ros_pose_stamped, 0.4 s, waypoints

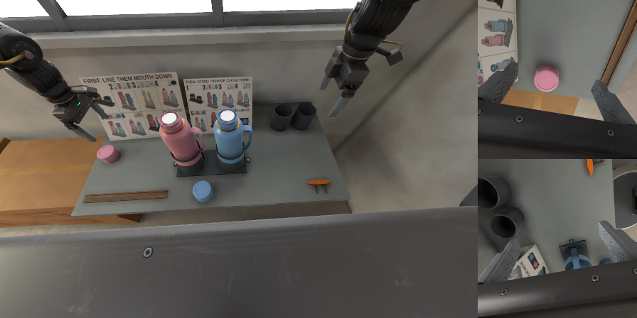R 500 -302 362, 0 0 -100, -100 7 0, 110. L 551 501 232, -2 -3 -100, -100 4 2, 104. Base. Camera 116 -4 694, 49 -3 -87, -6 -100 0
right_pose: {position: {x: 0.5000, y: -0.3024, z: 0.3619}, orientation: {x: 0.681, y: -0.733, z: 0.002, w: 0.000}}
right_gripper: {position: 0.1100}
left_pose: {position: {x: 0.5514, y: 0.5015, z: 0.2318}, orientation: {x: 0.692, y: -0.722, z: 0.006, w: 0.019}}
left_gripper: {position: 0.1038}
base: {forward: 0.0000, left: 0.0000, turn_left: 0.000}

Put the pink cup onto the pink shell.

right_pose: {position: {x: 0.5001, y: -0.3023, z: 0.3619}, orientation: {x: 0.681, y: -0.733, z: 0.002, w: 0.000}}
left_pose: {position: {x: 0.5582, y: 0.5646, z: 0.1471}, orientation: {x: 0.902, y: -0.433, z: 0.001, w: 0.007}}
